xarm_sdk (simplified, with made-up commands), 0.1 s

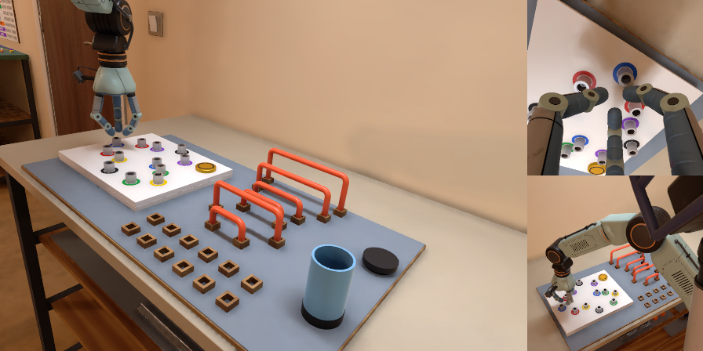R 475 295 77, 1 0 -100, 100 1 1, 21, tips 0 -18 144, 16 9 145, -16 9 145. Base. Camera 51 -501 362, 72 57 -40, 65 -75 9
arm.set_servo_cartesian([474.6, 295.1, 77.4, 179.3, 0.0, 90.7])
arm.set_gripper_position(123)
arm.move_thumb(0.0, -17.5, 144.5)
arm.move_index(16.4, 9.1, 145.1)
arm.move_middle(-16.3, 8.9, 144.8)
base.move(0.0, 0.0, 0.0)

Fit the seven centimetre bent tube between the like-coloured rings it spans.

arm.set_servo_cartesian([469.8, 245.9, 93.2, 179.5, 0.1, 90.7])
arm.set_gripper_position(163)
arm.move_thumb(0.0, -22.0, 145.5)
arm.move_index(18.7, 10.7, 145.6)
arm.move_middle(-19.3, 10.9, 145.8)
base.move(0.0, -0.1, 0.0)
